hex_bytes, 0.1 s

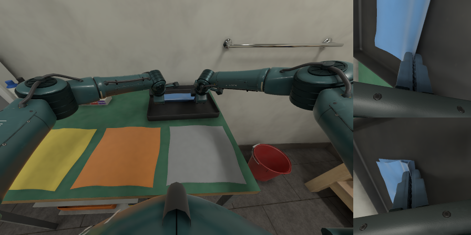R 113 368 576, -4 82 58, 7 58 -81, 2. L -89 366 561, -4 82 57, 6 57 -82, 2. Base. Head 0 41. Camera 398, 0 66 75, 100 0 0

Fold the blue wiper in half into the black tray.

8008197EE800800800FE580181B7F2800800800FB9800800800800800
